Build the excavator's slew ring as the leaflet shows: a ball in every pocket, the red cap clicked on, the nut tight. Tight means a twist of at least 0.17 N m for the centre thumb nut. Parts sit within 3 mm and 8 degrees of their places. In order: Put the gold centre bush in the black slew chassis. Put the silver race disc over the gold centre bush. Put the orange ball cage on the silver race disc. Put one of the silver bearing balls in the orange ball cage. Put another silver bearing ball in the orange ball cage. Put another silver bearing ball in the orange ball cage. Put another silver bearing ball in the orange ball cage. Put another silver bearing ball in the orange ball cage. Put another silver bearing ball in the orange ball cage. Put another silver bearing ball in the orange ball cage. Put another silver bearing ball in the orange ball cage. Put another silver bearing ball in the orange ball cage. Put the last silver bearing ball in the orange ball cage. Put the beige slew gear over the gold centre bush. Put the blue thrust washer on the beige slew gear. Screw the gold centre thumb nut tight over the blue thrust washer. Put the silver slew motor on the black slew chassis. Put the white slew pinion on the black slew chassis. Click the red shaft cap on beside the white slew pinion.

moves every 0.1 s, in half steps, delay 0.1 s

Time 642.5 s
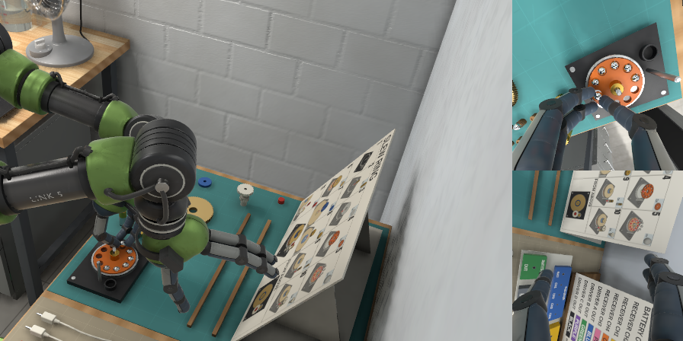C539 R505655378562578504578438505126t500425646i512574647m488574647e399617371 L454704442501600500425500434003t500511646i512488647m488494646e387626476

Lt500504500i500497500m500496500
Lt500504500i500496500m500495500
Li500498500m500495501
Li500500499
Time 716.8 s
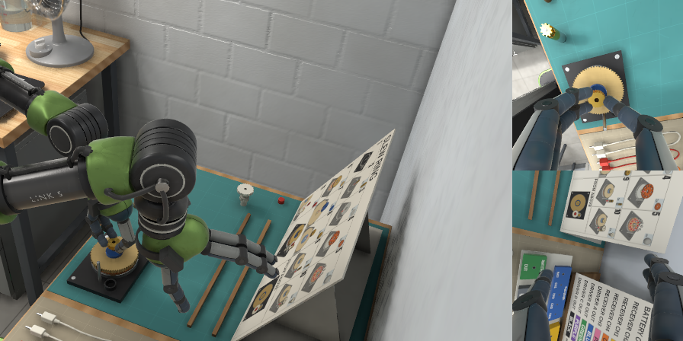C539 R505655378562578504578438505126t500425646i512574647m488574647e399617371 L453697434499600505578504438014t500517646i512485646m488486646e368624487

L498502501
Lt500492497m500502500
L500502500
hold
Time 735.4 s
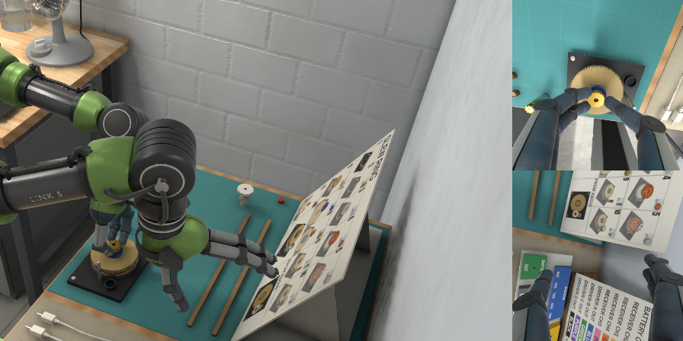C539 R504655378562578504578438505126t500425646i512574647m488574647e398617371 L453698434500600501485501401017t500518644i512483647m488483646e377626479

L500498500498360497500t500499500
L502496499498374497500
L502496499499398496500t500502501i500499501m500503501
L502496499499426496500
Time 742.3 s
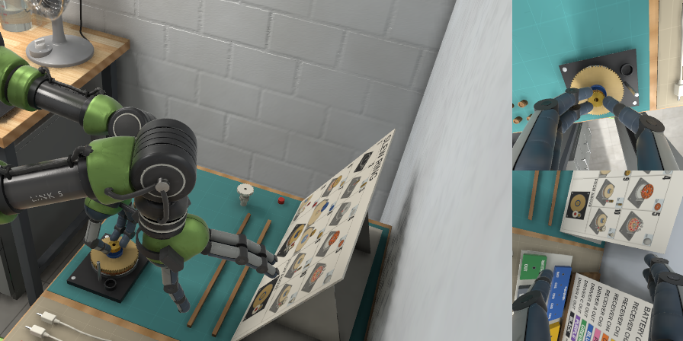C539 R505655378562578504578438505126t500425646i512574647m488574647e399617371 L453698434502600500433501425013t500516644i512485646m488487646e384626476

L499498498501486502500t500501500i500499500m500499500
L499500498501422502500
L500500497502378499500
L499500498500354500500
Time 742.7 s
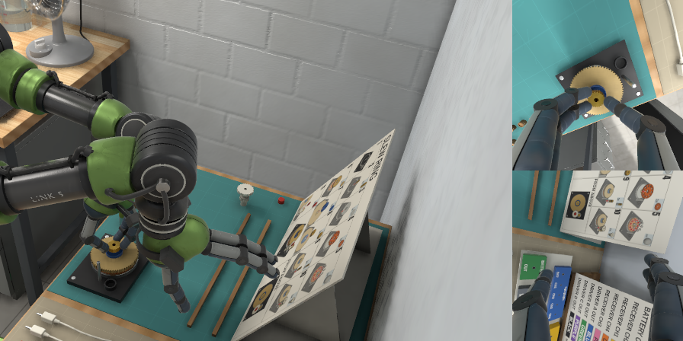C539 R505655378562578504578438505126t500425646i512574647m488574647e399617371 L453698434500600500427500432016t500517644i512483646m488485647e386626476

L499498498500346500500m500502499
L500498500499344498500
L500498500499352498500m500503499
L502498499498366497500
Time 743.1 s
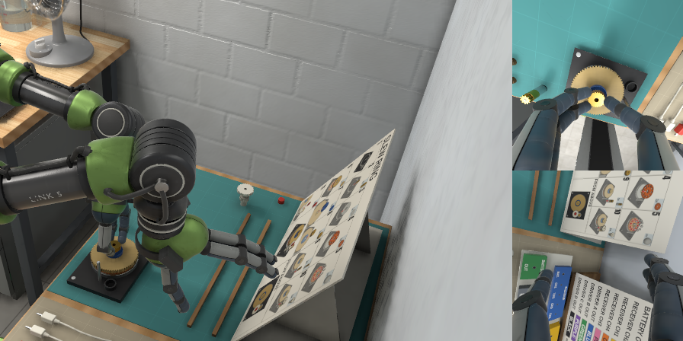C539 R504655378562578504578438505126t500425646i512574647m488574647e399617371 L453698434499600501501501400017t500518644i512483646m488484647e374625480

L502498499499378496500t500503501i500499500m500501500
L502498499499402496500t500502501
L502496499499430496500t500497499i500504499m500504499
L502496499498460497500t500490497i500508498m500507498
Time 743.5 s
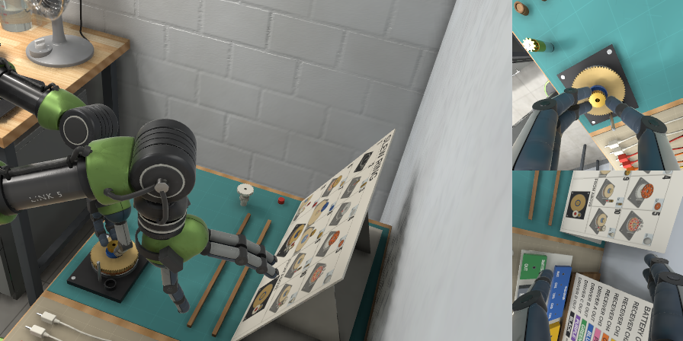C539 R504655378562578504578438505126t500425646i512574647m488574647e399617371 L453698434499600501566502425019t500520645i512483646m488485646e367624485

L499498498t500488496i500510497m500510496
Lt500493498i500506498m500508497
Lm500509497
Lt500494498i500507498
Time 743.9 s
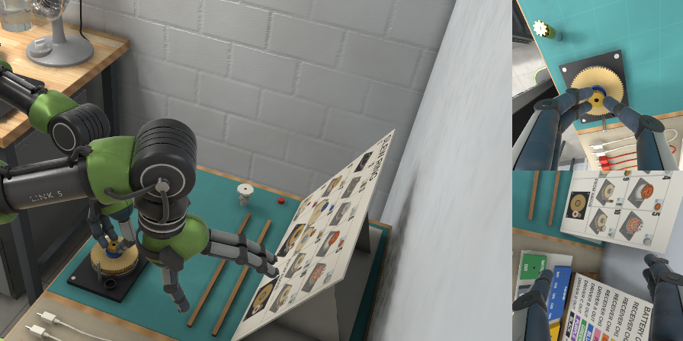C539 R505655378562578504578438505126t500425646i512574647m488574647e399617371 L453698434500600500578500438013t500516644i512485646m488485646e366623487

Lt500492497i500508497m500511496
L499500498500510500500t500491497
L497500500501540502500
L496500498501574502500
L496500498500606500500t500493498i500507498m500509497
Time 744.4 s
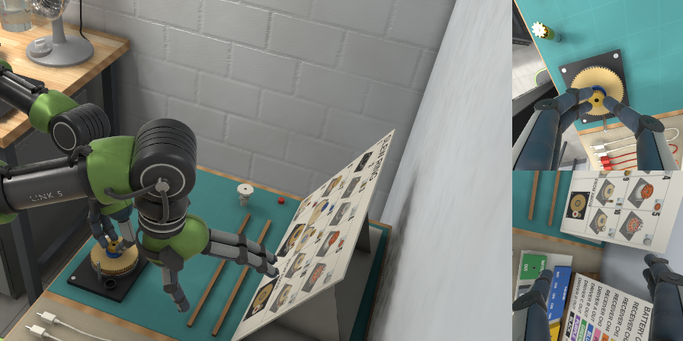C539 R505655378562578504578438505126t500425646i512574647m488574647e399617371 L453698434500600500575500433013t500516644i512485646m488486646e366624486

L496500498499624498500t500495498i500505498m500507497
L496500498497638500500t500494498
L495498496497648500500t500492497i500506498m500508497
L495498496498650501500t500491497i500507498m500509497
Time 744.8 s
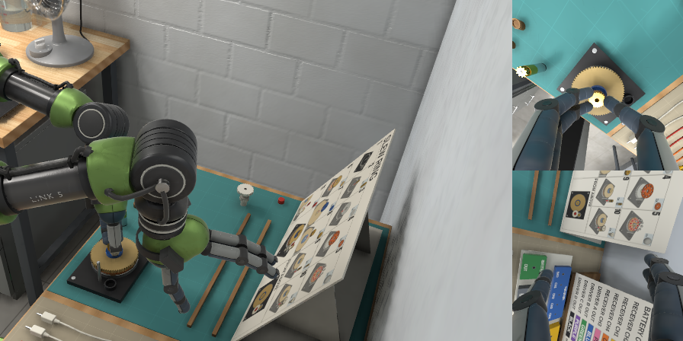C539 R505655378562578504578438505126t500425646i512574647m488574647e399617371 L453698434500600501521501402014t500517644i512486646m488487646e370625482

L496498498498648501500t500490496i500508497
L494498499500638503500t500491497m500510496
L494498499500626503500t500493498i500507498m500508497
Lt500498499i500503499m500503499
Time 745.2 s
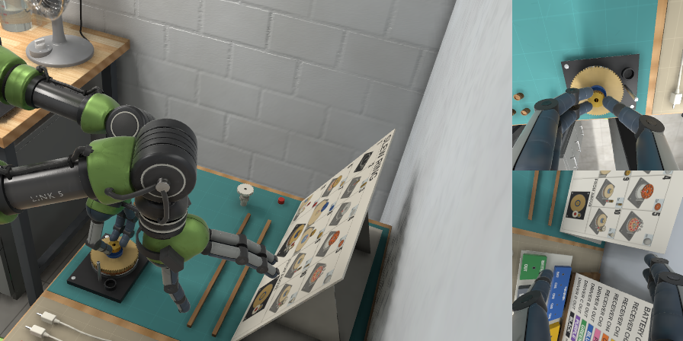C539 R505655378562578504578438505126t500425646i512574647m488574647e399617371 L453698434501600500442501419013t500516644i512485646m488486647e382626477

L496500498501528502500t500501500i500499500m500499500
L497500500503458500500t500502500i500499500
L499500498502404499500
L500500500502366499500
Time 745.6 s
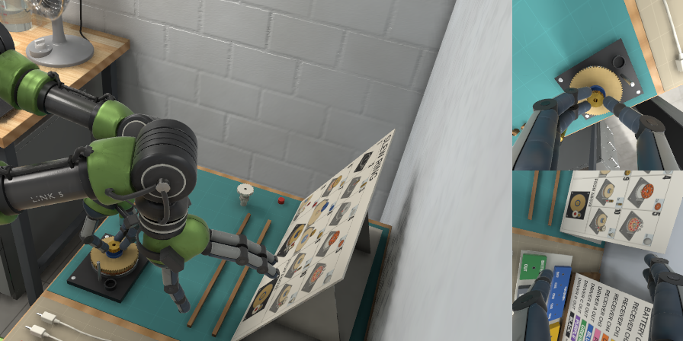C539 R505655378562578504578438505126t500425646i512574647m488574647e399617371 L453698434500600500422500438016t500517644i512483646m488483647e387626475

L500500500500350500500
L500498500500344500500m500502499
L500498500499342498500m500502499
L502496499498354497500i500501499
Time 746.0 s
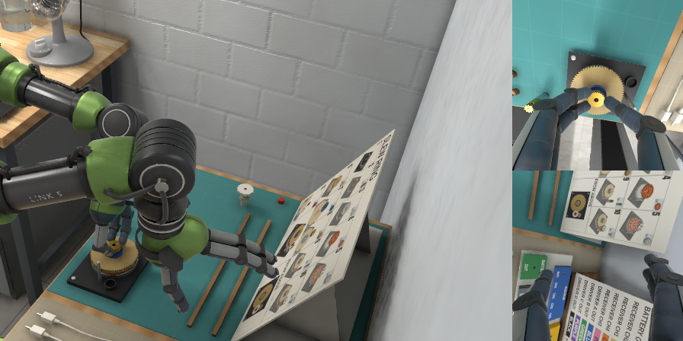C539 R504655378562578504578438505126t500425646i512574647m488574647e399617371 L453699434499600501486501401017t500518644i512483646m488484647e376625479

L502496499499368496500
L502496499499386496500t500503501i500504500m500504500
L502498499499412496500i500499501
Lt500502501i500498501
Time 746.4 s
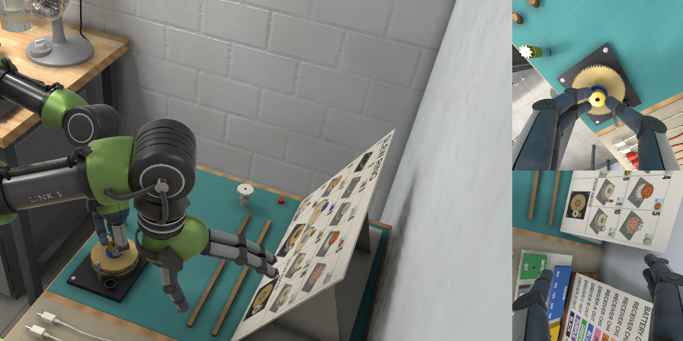C539 R504655378562578504578438505126t500425646i512574647m488574647e399617371 L453698434498600502559502419018t500519644i512484646m488486646e367624484

L500498497498506497500t500499500i500501500m500501500
L499498498499558498500t500494498i500505498m500505498
L499498498499598498500t500489496i500509497m500509496
L499498498499620498500t500489496i500509497m500509496
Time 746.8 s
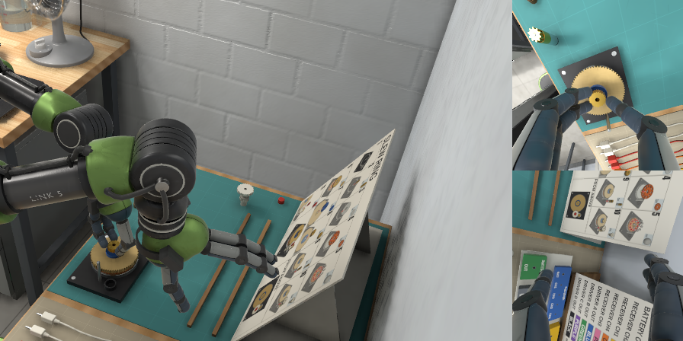C539 R505655378562578504578438505126t500425646i512574647m488574647e399617371 L453698434499600501567501426017t500520645i512484646m488487647e367624485

L498498497499636498500i500509497m500508497
L498496497497648500500t500490497
L498496497497652500500
L498496497498650501500
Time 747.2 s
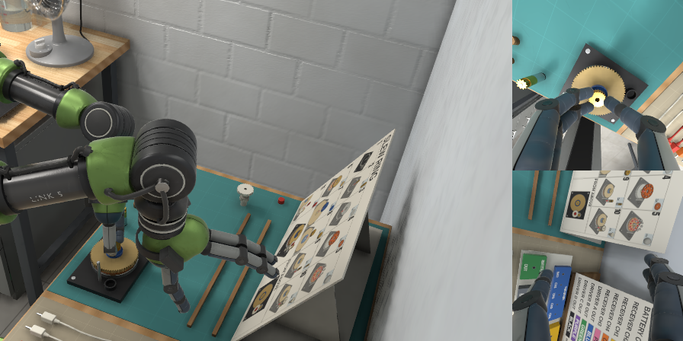C539 R505655378562578504578438505126t500425646i512574647m488574647e399617371 L453699434501600502502502400013t500517644i512486646m488488646e373625481

L496498498498640501500
L496496498500628503500t500493497i500508497m500508497
L496496498500586503500t500497499i500504499m500503499
L498496497500536503500t500501500i500499500m500499500
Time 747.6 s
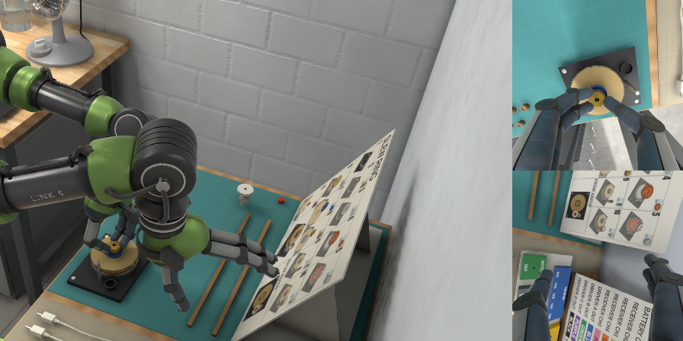C539 R505655379562578504578438505126t500425646i512574647m488574647e399617371 L453698434502600500430501429013t500517644i512485646m488487646e384626476

L498498497501466502500
L499498496501410502500t500501500
L498498497501370502500
L499498498500352500500
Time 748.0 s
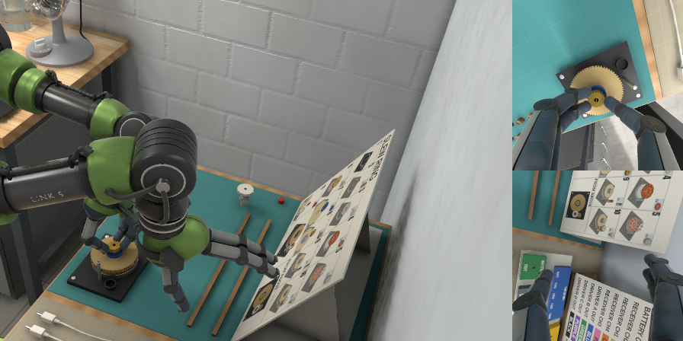C539 R505655378562578504578438505126t500425646i512574647m488574647e399617371 L453698434501600500431501428017t500518644i512484646m488484647e385626476

L499498498499344498500m500503499
L500498500499344498500t500498500m500504499
L500498500499354498500
L500498500498370497500m500504499
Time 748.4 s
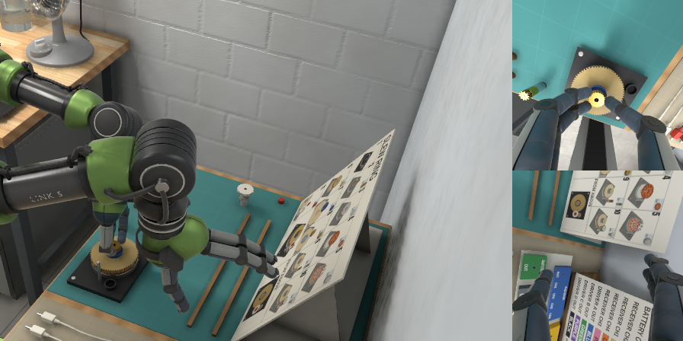C539 R505655378562578504578438505126t500425646i512574647m488574647e399617371 L453698434499600502507502400017t500518644i512484646m488485647e373625481

L502498499499386496500t500503501i500504500m500501499
L502498499499412496500
L502498499498440497500i500504500m500499500
L500498497498468497500t500496499i500502499m500504499
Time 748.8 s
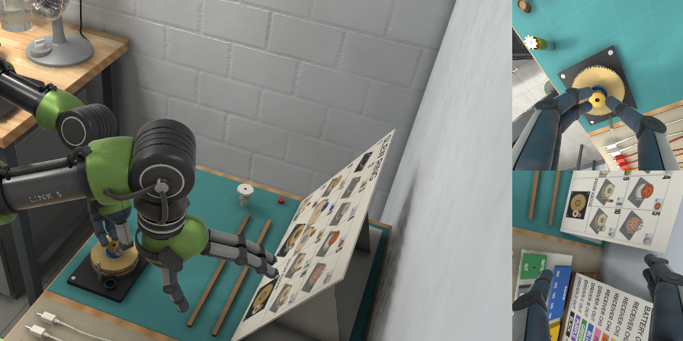C539 R504655378562578504578438505126t500425646i512574647m488574647e399617371 L453698434499600501568502427018t500520645i512485647m488485646e367624485

L498498497499486498500t500491497i500506497m500508497
Lt500487495i500509496m500512496
Lt500490496
hold
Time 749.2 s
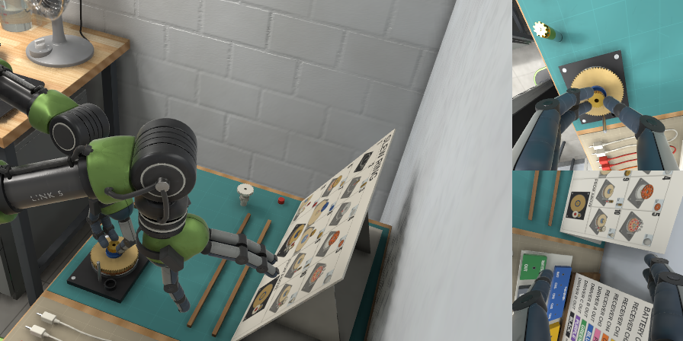C539 R505655379562578504578438505126t500425646i512574647m488574647e399617371 L453698434500600500578500437013t500516644i512486646m488485646e366623487

Lt500492498
L498500497501518502500i500509497m500511496
L496500498501550502500t500493498
L496500498501584502500
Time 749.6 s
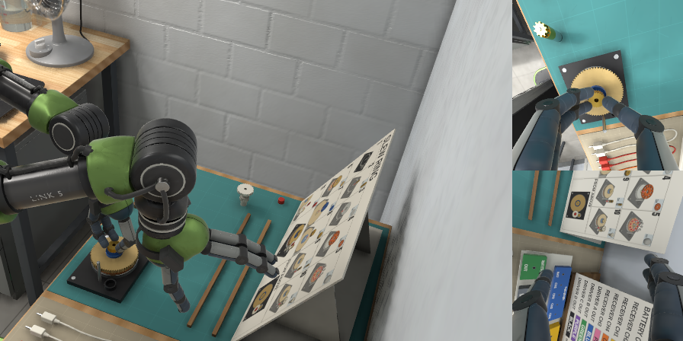C539 R505655379562578504578438505126t500425646i512574647m488574647e399617371 L454698434500600500577500436012t500515644i512486646m488485646e366623487

L495500496498612501500
L495500496498630501500
L494500495498642501500
L494500495498650501500
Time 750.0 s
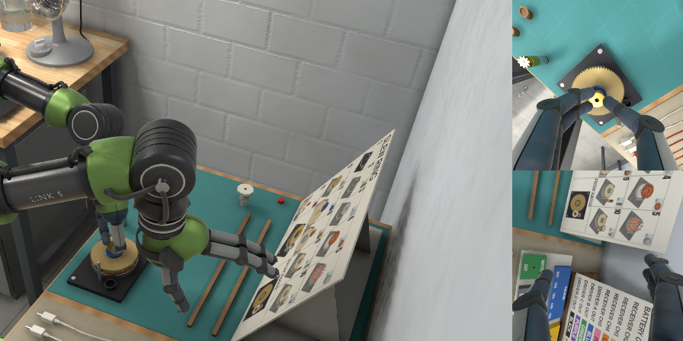C539 R505655378562578504578438505126t500425646i512574647m488574647e399617371 L453698434500600502534501406012t500516644i512487646m488486646e369624483

L493500498498650501500
L493500498498646504500
L493500498500638503500
L493500498501616504500t500495498i500505498m500507498
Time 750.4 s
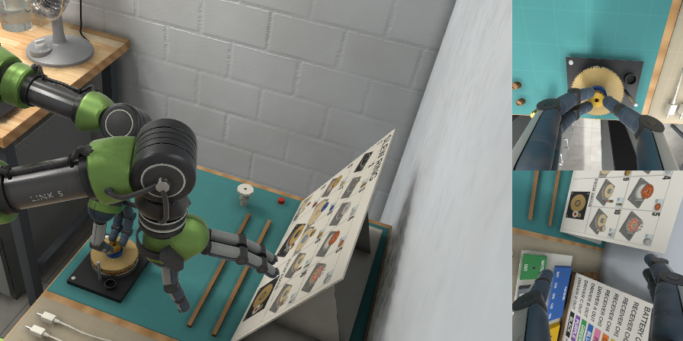C539 R505655378562578504578438505126t500425646i512574647m488574647e399617371 L453698434502600501454501411012t500516644i512487646m488486646e380626478

L493500498500568503500t500499500i500501500m500502500
L494500499500510503500t500501500i500499500m500499500
L496500498500442503500t500502500i500499500
L497500500501392502500
